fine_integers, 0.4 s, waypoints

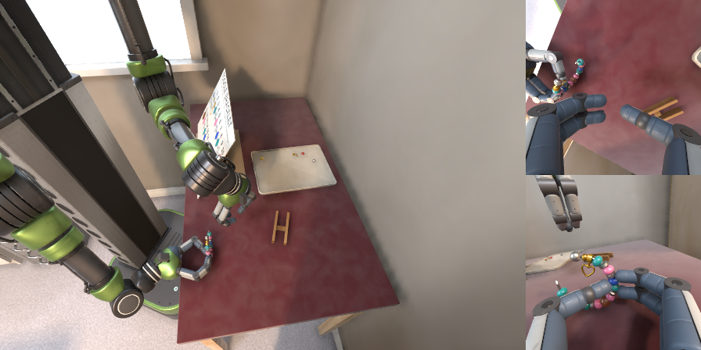R 407 -96 37, 85 52 -2, 52 -85 -8, 5, tips 0 -11 129, 12 11 131, -12 11 131. L 442 10 113, -1 -7 -100, 49 87 -7, 17, tips 0 17 129, 12 -17 131, -12 -16 131. Base. Camera 625 -303 732, -20 61 -77, 94 35 2
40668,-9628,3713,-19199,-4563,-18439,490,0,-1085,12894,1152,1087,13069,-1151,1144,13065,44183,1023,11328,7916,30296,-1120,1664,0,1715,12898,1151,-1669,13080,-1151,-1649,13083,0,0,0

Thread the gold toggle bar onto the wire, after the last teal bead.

40662,-9640,3714,-19199,-4559,-18440,0,0,-649,12720,1152,591,12772,-1151,551,12677,50490,10831,10238,-357,30635,-2700,1645,0,1789,12893,1151,-1632,13113,-1151,-1631,13082,-4,8,-1
